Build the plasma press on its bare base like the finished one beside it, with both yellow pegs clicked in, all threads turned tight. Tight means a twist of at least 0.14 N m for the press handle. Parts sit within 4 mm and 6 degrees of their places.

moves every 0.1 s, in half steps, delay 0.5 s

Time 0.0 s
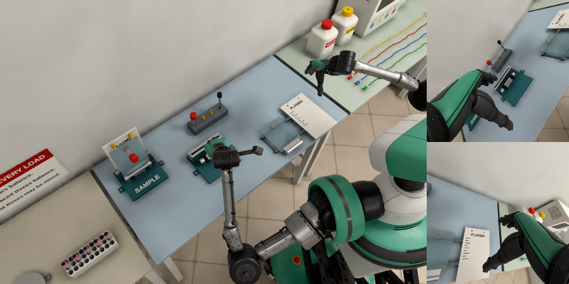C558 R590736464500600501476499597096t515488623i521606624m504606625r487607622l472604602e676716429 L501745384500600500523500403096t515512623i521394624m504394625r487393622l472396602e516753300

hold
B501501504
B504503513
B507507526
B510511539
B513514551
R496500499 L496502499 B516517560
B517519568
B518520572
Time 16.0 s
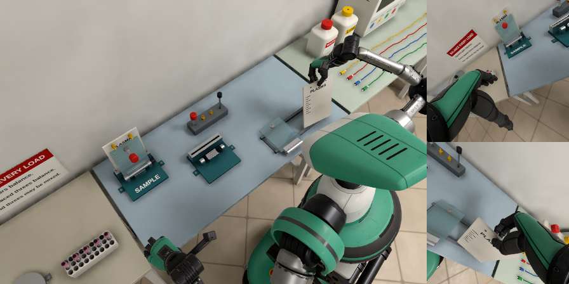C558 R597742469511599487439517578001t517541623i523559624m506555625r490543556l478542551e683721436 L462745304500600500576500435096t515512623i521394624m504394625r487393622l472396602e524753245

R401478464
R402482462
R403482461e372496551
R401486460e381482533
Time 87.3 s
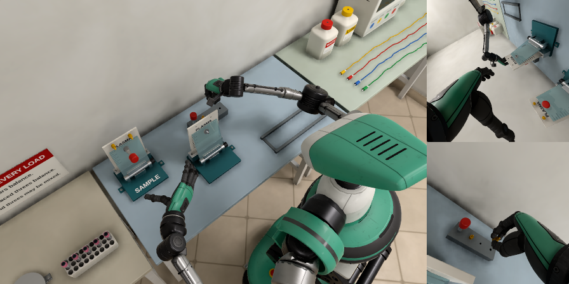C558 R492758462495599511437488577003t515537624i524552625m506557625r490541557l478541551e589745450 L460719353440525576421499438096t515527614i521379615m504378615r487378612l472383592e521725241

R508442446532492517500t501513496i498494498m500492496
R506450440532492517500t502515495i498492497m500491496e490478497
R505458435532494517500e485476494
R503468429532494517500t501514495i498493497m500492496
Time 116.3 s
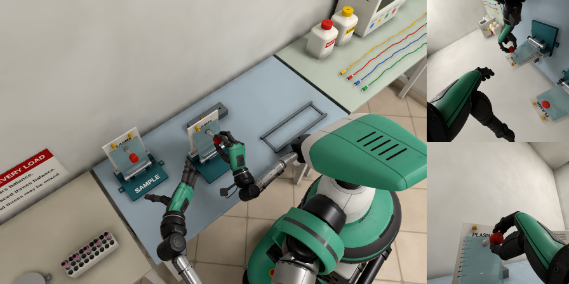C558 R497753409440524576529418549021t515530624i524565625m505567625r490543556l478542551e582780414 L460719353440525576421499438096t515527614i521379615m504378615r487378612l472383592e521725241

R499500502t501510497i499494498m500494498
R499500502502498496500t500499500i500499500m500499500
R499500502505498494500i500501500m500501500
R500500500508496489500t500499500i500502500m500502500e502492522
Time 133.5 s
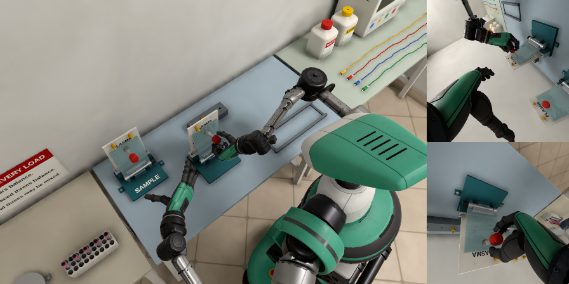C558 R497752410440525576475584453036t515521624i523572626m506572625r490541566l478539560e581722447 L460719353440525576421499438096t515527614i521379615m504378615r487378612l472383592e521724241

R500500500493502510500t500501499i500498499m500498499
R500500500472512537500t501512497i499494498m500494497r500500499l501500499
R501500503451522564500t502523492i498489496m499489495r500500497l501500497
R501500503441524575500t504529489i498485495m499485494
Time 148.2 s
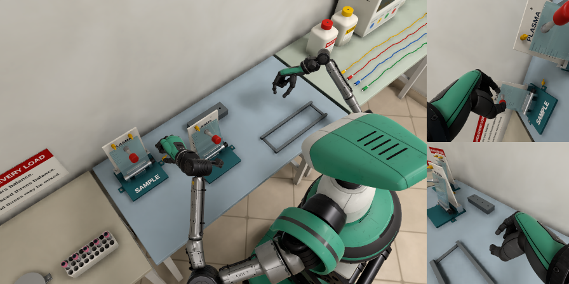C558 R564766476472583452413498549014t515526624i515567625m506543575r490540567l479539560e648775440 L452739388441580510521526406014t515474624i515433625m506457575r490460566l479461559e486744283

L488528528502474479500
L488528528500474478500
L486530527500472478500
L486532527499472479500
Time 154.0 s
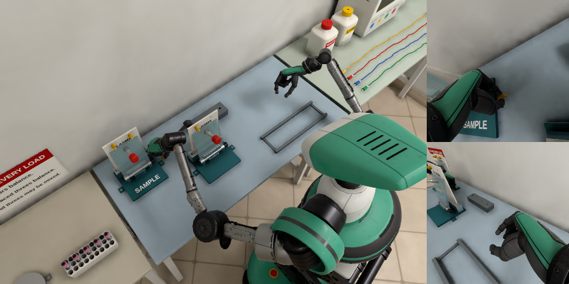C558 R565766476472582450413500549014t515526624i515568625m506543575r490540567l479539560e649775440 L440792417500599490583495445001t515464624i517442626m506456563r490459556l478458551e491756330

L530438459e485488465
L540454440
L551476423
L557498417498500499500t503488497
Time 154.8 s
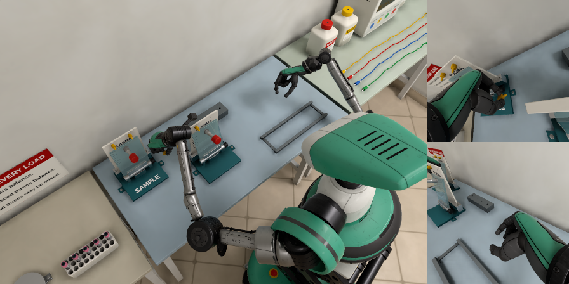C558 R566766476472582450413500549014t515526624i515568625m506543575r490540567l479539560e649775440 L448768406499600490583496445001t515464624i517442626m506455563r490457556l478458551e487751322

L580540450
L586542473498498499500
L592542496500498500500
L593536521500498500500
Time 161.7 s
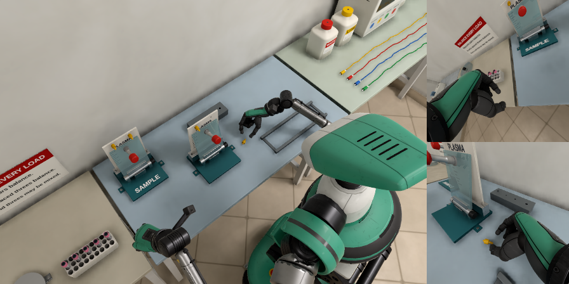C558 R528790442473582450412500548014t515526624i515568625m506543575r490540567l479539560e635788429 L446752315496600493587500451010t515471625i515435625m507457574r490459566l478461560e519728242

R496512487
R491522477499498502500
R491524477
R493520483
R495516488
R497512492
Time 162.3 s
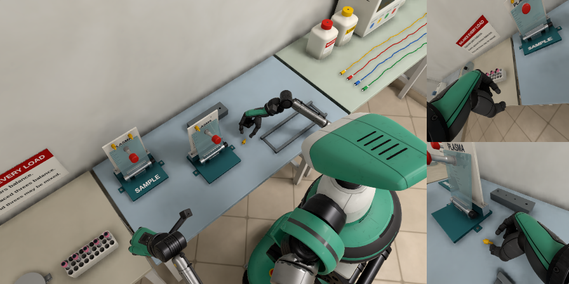C558 R527790442473582450412500548014t515526624i515568625m506543575r490540567l479539560e635788429 L445752313495600492587500451010t515471625i515435625m507457574r490459566l478461560e519728241

hold
hold
R499502497t499504500i500496500
hold
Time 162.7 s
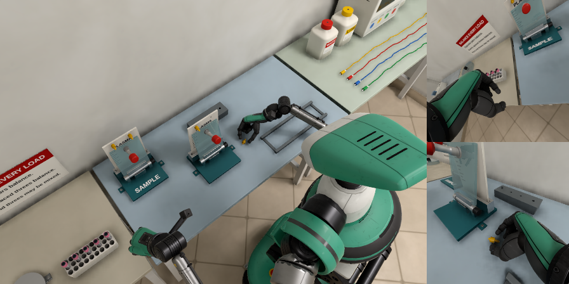C558 R526795437473582449412500547014t515526624i515568625m506543575r490540567l479539560e635790427 L445752313495600492587500451010t515471625i515435625m507457574r490459566l478461560e519728241

Ri500496500
R500500500t499504500i500496500
Ri500496500
Rt499504500i500496500
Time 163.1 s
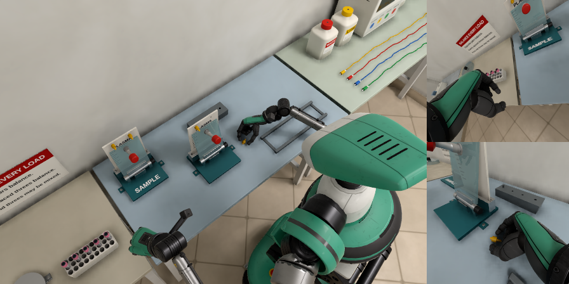C558 R525796436472582449412500547014t516527624i515568625m506543575r490540567l479539560e635790426 L445752314495600492587500451010t515471625i515435625m507457574r490459566l478461560e519728241

Rt499504500i500495500
Rt499504500i500495500
R500492500t499502500i500499500
R500484500t500504498i501496498m500500499r500500499l500500499
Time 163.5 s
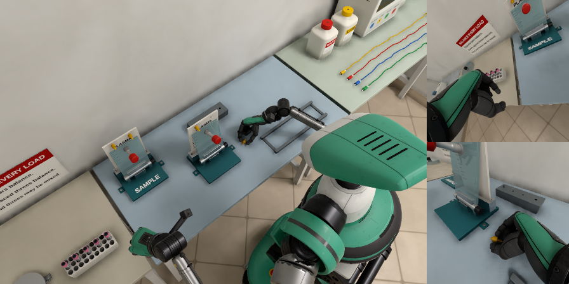C558 R525796436473582449412500547007t516531624i515563625m506543575r490540567l479539560e635790426 L445752313495600492587500451010t515471625i515435625m507457574r490459566l478461560e519728241

R500472500t501509497i502491497m500500497r500500497l500500497
R500464500503498499500t501507498i501493498l501500497
R496458503514496498500t500505499i500495499m500500497r500500497
R491454504527492496500m500500497r500500497l501501498
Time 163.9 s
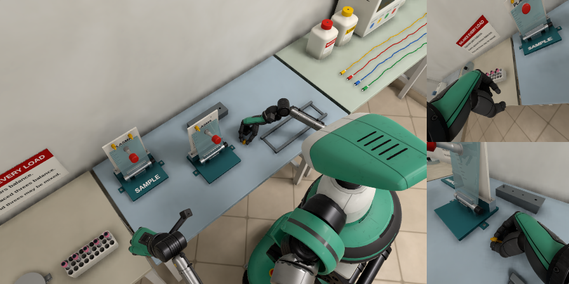C558 R525796436473582449412500547003t516533625i516559626m506543575r490540567l479539560e635790426 L445752313495600492587500451010t515471625i515435625m507457574r490459566l478461560e519728241

R487452504532490494500t501505498m500500497r500500497l500500498
R485452508532490494500m500500497r500500497l500500498
R481454510532488494500
R477458513534488495500t501505499m500500497r500501498l500501499
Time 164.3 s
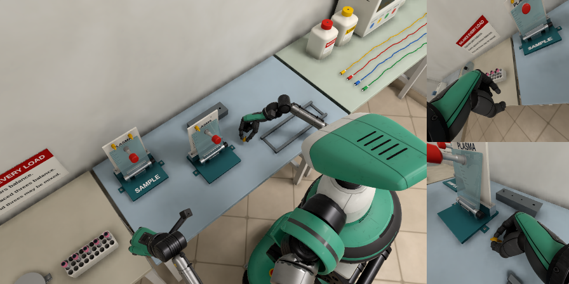C558 R525791436473582450412500547002t515534624i516558625m506544572r490540564l479539557e634789428 L445752314495600492587500451010t515471625i515435625m507457574r490459566l478461560e519728241

R476462517534490495500
R473466517534490495500
R469472520534490495500
R468476522534490495500t501506498i501495498r499501500
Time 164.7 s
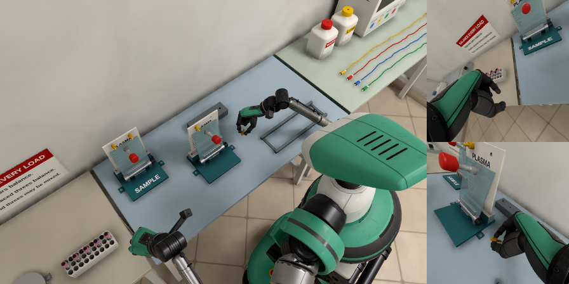C558 R522780438480593470408493539002t516534624i516558626m506544568r490540560l479539555e627784436 L445752314495600492587500451010t515471625i515435625m507457574r490459566l478461560e519728241

R467480524532490494500l500500499
R467484524532490494500t501507498i501494498r500501499l500501499
R465488524534488495500t501506499i501495499
R464494526534488495500t501507498i501494498m500501499
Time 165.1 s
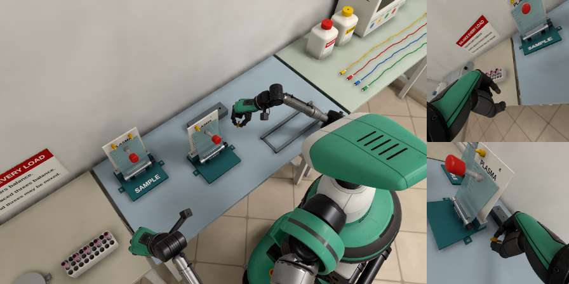C558 R517772443485599494405488529002t516534624i516558626m506544566r490541559l479540554e618777442 L445752314495600492587500451010t515471625i515435625m507457574r490459566l478461560e519728241

R464498526534490495500t501508498i501492497m500501498r500501499l500500499
R466502527534490495500t501509497i501490496m500501498r500501498
R466508525534490495500t501510497m500500498
R466514525534490495500t501512496i502489496l500501499
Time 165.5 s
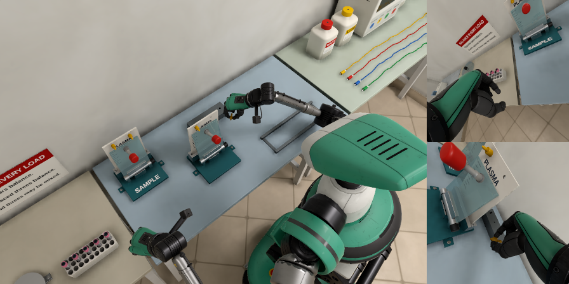C558 R510769449490598518403486518002t516534624i516558625m506544566r490542559l478541553e610771446 L445752314495600492587500451010t515471625i515435625m507457574r490459566l478461560e519728241

R467518524534490495500
R468522522534488495500
R471528521534488495500
R474534520534490495500
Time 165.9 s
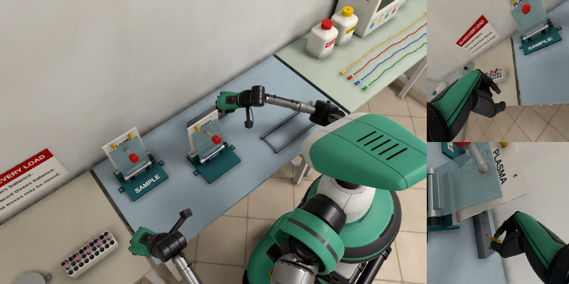C558 R503768455491592538401487508002t516534624i516558625m506545564r490543557l478541552e604766448 L445752314495600492587500451010t515471625i515435625m507457574r490459566l478461560e519728241

R478538516533490497500
R486538510530490498500t501508498i501493498m500500499r499500499
R492532507524492497500t501506498i501494498
R495524504517494498500t500505499i500496499m500500501r500500501l501499501
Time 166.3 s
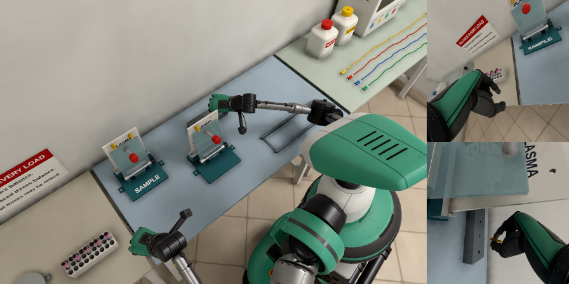C558 R495772462491578562400492496001t516535624i516557625m506545563r490543556l478542551e601764448 L445752314495600492587500451010t515471625i515435625m507457574r490459566l478461560e519728241

R497512501m500500502r500499502
R500504500503500499500m500500502
Rt501505499m500500502l501500501
hold
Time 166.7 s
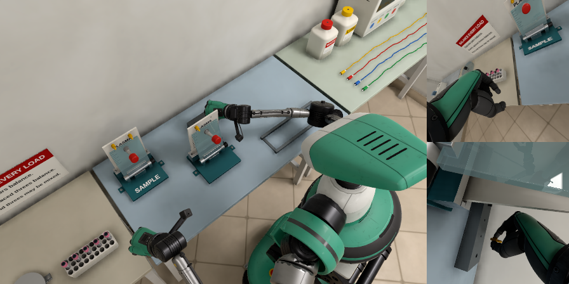C558 R490780466488561578401497488002t516535624i516558625m506545563r490543556l478542551e601766447 L445752314495600492587500451010t515471625i515435625m507457574r490459566l478461560e519728241

hold
R499502502
R499506502
R499508502
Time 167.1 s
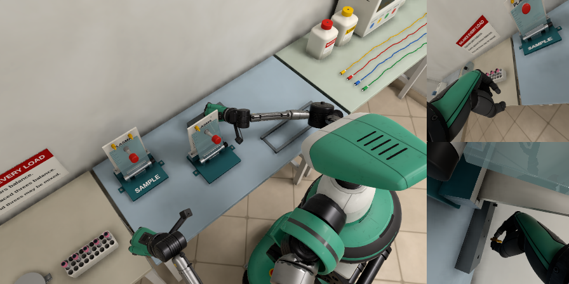C558 R490782467488557581401499486002t516535624i516559625m507545564r490542558l478541552e601767446 L445752314495600492587500451010t515471625i515435625m507457574r490459566l478461560e519728241

R499508502
R499506502
R497506501
R497508501
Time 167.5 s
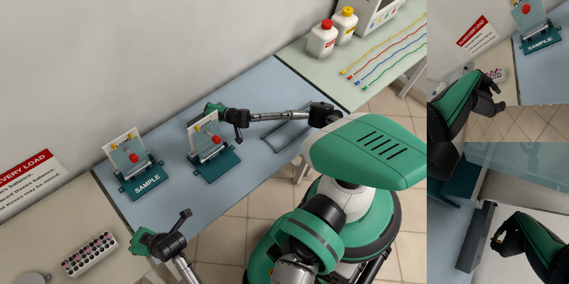C558 R490782467488557582401499486002t516534624i516559625m507545565r490542558l479541553e601767446 L445752314495600492587500451010t515471625i515435625m507457574r490459566l478461560e519728241

R500508500
R500506500
R500506500
R500508500
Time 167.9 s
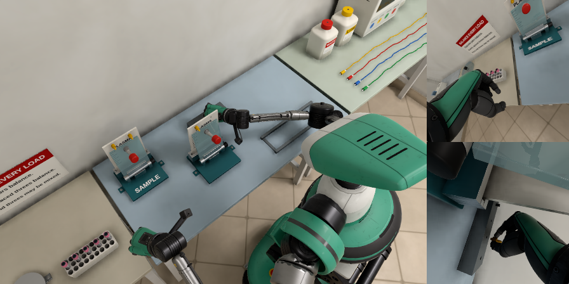C558 R489784467488557581401499486002t516534624i516559625m507545565r490542558l479541553e601767446 L445752314495600492587500451010t515471625i515435625m507457574r490459566l478461560e519728241

R500508500
R500506500
R500498500t501505498i501494498r500500501
Rt501506498i501493498r501500500
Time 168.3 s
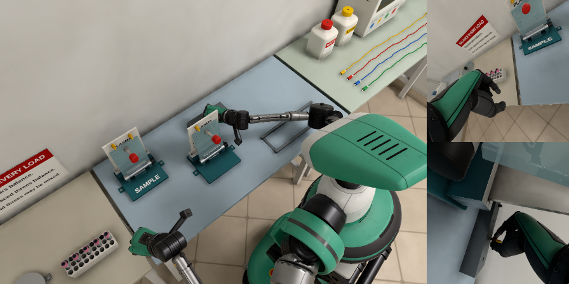C558 R489786468488557581401499486002t516534624i516559625m507545565r490542558l479541553e601768445 L445752314495600492587500451010t515471625i515435625m507457574r490459566l478461560e519728241

Rt501507498i501492498m500500499r500500499
Ri501493498
hold
hold
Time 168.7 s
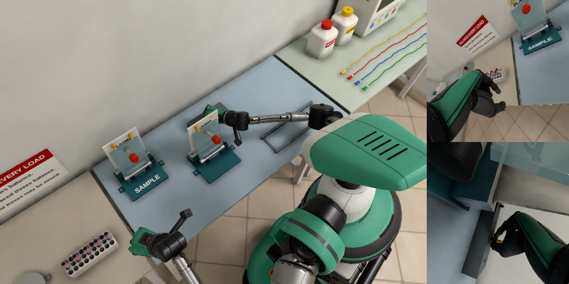C558 R489787467488556582401499486002t516535624i516559625m507545565r490542558l479541553e601768445 L445752313495600492587500451010t515471625i515435625m507457574r490459566l478461560e519728241

Rt501506498i501495498
R503498499m500500501
R504498497r500500501
hold
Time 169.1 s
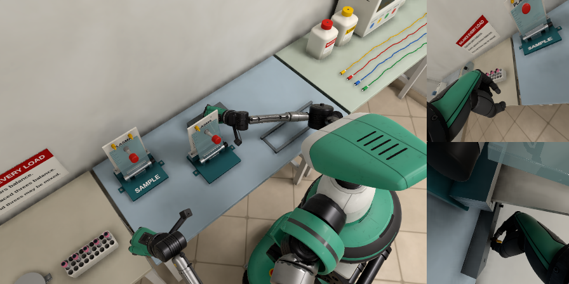C558 R489786467488557581401499486002t516534624i516558625m507545565r490542558l479541553e601768445 L445752314495600492587500451010t515471625i515435625m507457574r490459566l478461560e519728241

hold
R500502500
R500504500
R501506498
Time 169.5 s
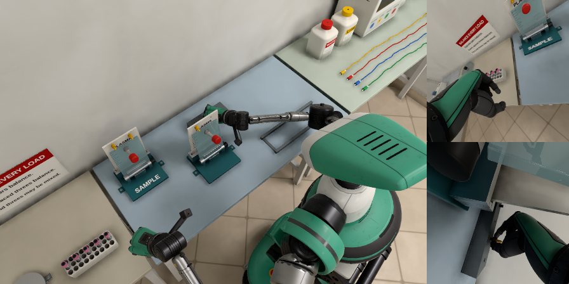C558 R489786467488557581401499486002t516534624i516558625m507545565r490542558l479541553e601768445 L445752314495600492587500451010t515471625i515435625m507457574r490459566l478461560e519728241

R503506499
R502506501
R500504500
hold
hold
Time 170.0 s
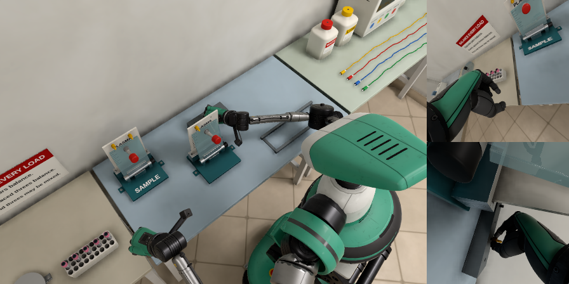C558 R489787467488557581401499486002t516535624i516558625m507545566r490542559l479541553e602768445 L445752314495600492587500451010t515471625i515435625m507457574r490459566l478461560e519728241

R500500500t502506499i501493498
Rt502507499i501492498r500500499
Rm500500499l500500499
hold
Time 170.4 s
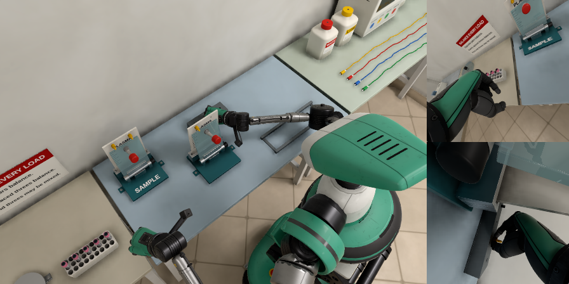C558 R489788467488557582401499486002t515535624i516558625m507545566r490542559l479541553e602769445 L445752313495600492587500451010t515471625i515435625m507457574r490459566l478461560e519728241

Rm500500499r500501499
hold
Ri501493498m500500499
Rt501503499i500497499
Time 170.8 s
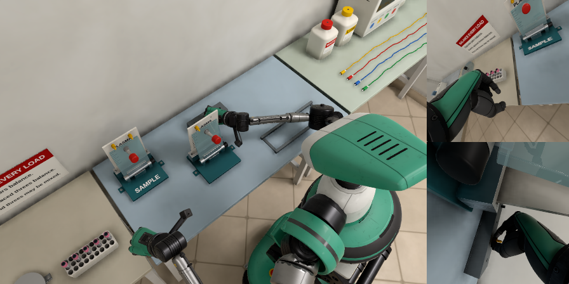C558 R489788467488557582401499486002t515535624i516558625m507545566r490542558l479541553e602769445 L445752313495600492587500451010t515471625i515435625m507457574r490459566l478461560e519728241

Rt500499500i500501500m500500501r500499500
Rm500500501
Rt500498500i500502500
Rt501498500i500502500
Rt500496500i499504500
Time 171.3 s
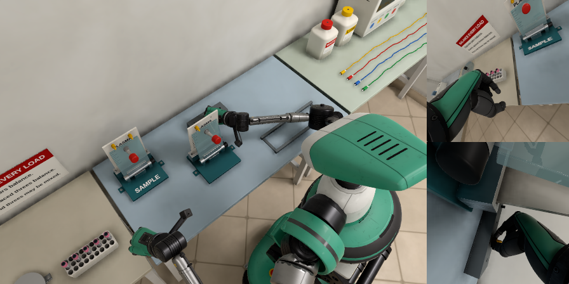C558 R489788467488557582401499486002t515535625i516558626m507545564r490543557l478541552e602769445 L445752313495600492587500451010t515471625i515435625m507457574r490459566l478461560e519728241

Rt500493500i499508500m500499503r500500502l500500502
Ri499506500m500499504r500497504l500499503
Rt501495500i500503500r500499506
Rm500500502l501497504
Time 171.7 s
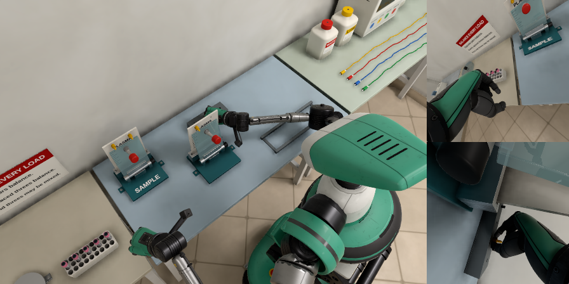C558 R489788467488557581401499486005t515533625i516560626m507545565r490542557l478541552e602769445 L445752314495600492587500451010t515471625i515435625m507457574r490459566l478461560e519728241

R500492500m499500502r500501503l501498503
R500484500t502499500r500500502l501499503
R502474501t501501500m500500502r500500502
R502468501t500502500m500500502
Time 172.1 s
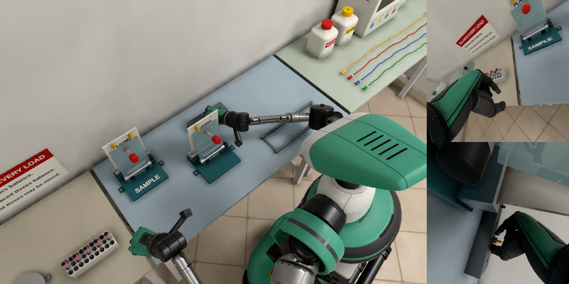C558 R489788467488557581401499486014t514527624i515567626m507544568r490540560l478540554e602769445 L445752314495600492587500451010t515471625i515435625m507457574r490459566l478461560e519728241

R500460500m500500502l500501501
R500454500m500500502
R500456500m500500502
R500462500m500500502
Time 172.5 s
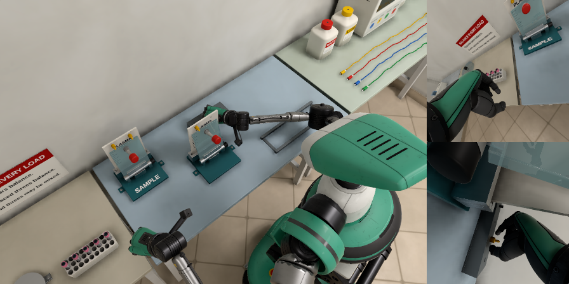C558 R489786467488557581401499486015t516525624i515567626m506544570r490541565l479538558e601768445 L445752314495600492587500451010t515471625i515435625m507457574r490459566l478461560e519728241

R500474500
hold
hold
hold
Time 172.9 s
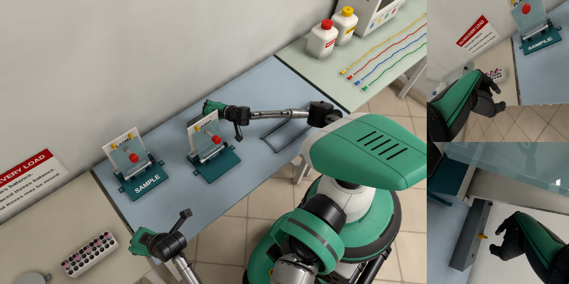C558 R490777467488557581401499486013t516527624i515567626m506543573r490541566l479539559e600766446 L445752314495600492587500451010t515471625i515435625m507457574r490459566l478461560e519728241

hold
Rt499495501i500507501m499500507
Rt499482502i500520502m499508527
Rt500469500i506532500m498534545
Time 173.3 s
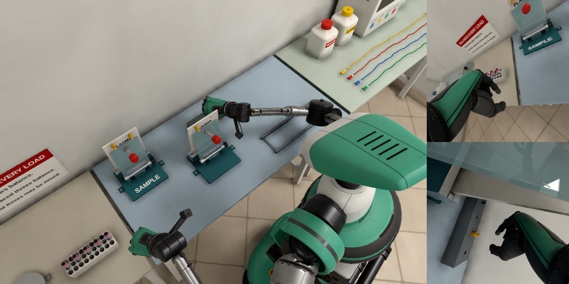C558 R490773467488557581401499486013t515527624i515567626m506543574r490541566l479539559e599764447 L445752314495600492587500451010t515471625i515435625m507457574r490459566l478461560e519728241

Rt500468498i505527498m501556541
Ri504517497m501549521
Rt500490498i504507498m501531504
Rm501513499
hold
R500498500498498499500t500507501i501495501m500496500
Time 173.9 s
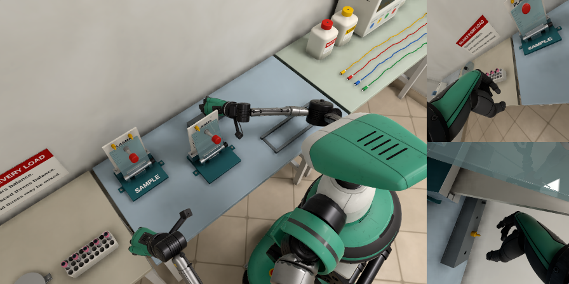C558 R490773467488557581401499486046t515509626i517588628m505552604r490541566l479539559e599764447 L445752314495600492587500451010t515471625i515435625m507457574r490459566l478461560e519728241

R503496495492496498500t500513501i500489501m500489500
R509494491484494496500t500515501i500488500m500488500
R513492489477492492500t500512500i500489500m500488500
R516492486472490490500t500512500i500488500m500488500
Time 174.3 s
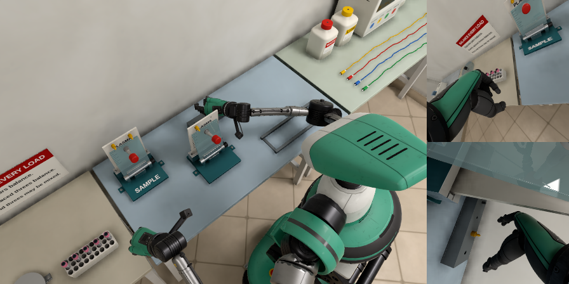C558 R490773467488557581401499486096t515488623i523606624m506605625r490541566l479539559e599764447 L445752314495600492587500451010t515471625i515435625m507457574r490459566l478461560e519728241

R517492484470490489500t500514500i500488500m500488500
R516494486470490489500t500513500i500489500m500488500
R514498490470490489500t500510500i500488500m500488500
R510502494470490489500t500500499i500499500m500499500
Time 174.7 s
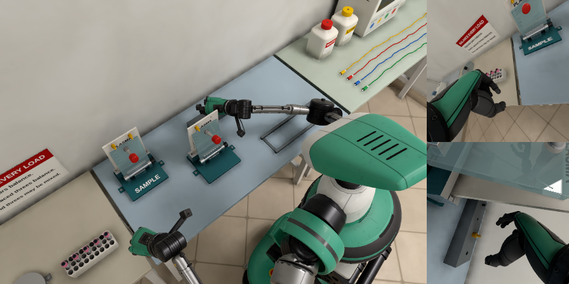C558 R491772465486564576402500482076t515502624i524593625m506594625r490541566l479539559e600763448 L445752314495600492587500451010t515471625i515435625m507457574r490459566l478461560e519728241

R503506504470488489500t500505499i500497499m500497499r500500499l500500499
R495510513469488491500t500502500i500497500m500496500r500499500l500500501
R490512520469490491500m500495500l500500501
R488510523470490489500i500500501m500500501
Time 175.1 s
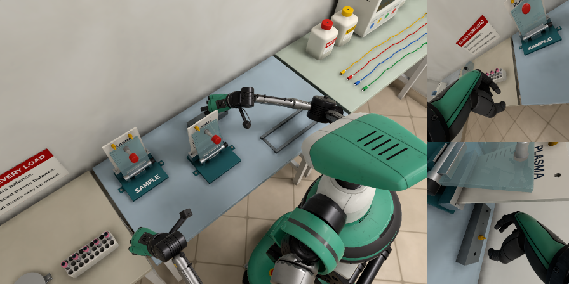C558 R494772462487580559403503474045t515518624i524578625m506579625r490541566l479539559e601761449 L445752314495600492587500451010t515471625i515435625m507457574r490459566l478461560e519728241

R486510522470490489500t500507499i500497499m500498499r500500499l500500499
R485510524472490490500t500501500i500498500m500499500r499500500l500500499
R485510524473490491500t500505499i500496499m500496499r500501499l500500499
R487510520475490492500t500497500i500501500m500500501r500500501l500500501
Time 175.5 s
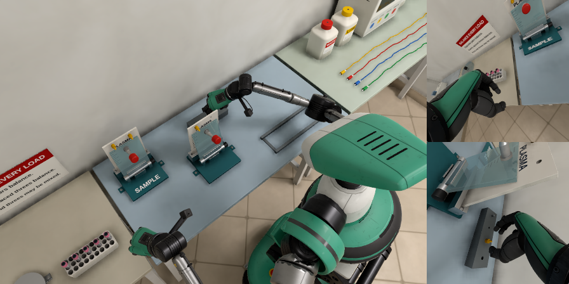C558 R494774462490592538406504465036t515522624i524573625m506573625r490540565l479539559e599759450 L445752314495600492587500451010t515471625i515435625m507457574r490459566l478461560e519728241

R489508517479492493500r500500501
R494506512487496495500t500497501
R497502505495498497500
R502500501498500499500
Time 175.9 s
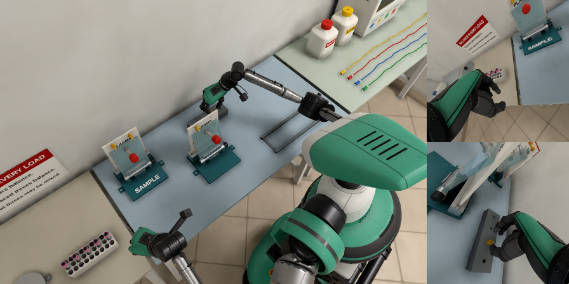C558 R492776466495598518409503458030t515525624i524570625m506571625r490540565l479539559e591754448 L445752314495600492587500451010t515471625i515435625m507457574r490459566l478461560e519728241

hold
hold
R499500502
hold
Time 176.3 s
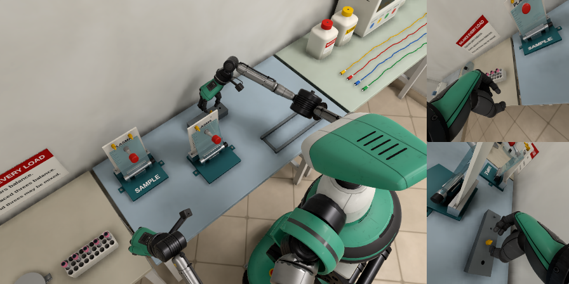C558 R489778469499600502412500452033t515523624i524571625m506571626r490540566l478539560e582746445 L445752314495600492587500451010t515471625i515435625m507457574r490459566l478461560e519728241

hold
R501516498
R501530498
R500532500
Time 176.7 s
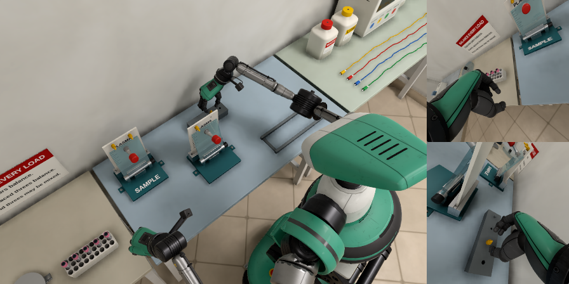C558 R490778469500600501412500452033t515523624i524571625m506571626r490540566l478539560e581746444 L445752314495600492587500451010t515471625i515435625m507457574r490459566l478461560e519728241

R500526500
R500520500
R500512500
hold
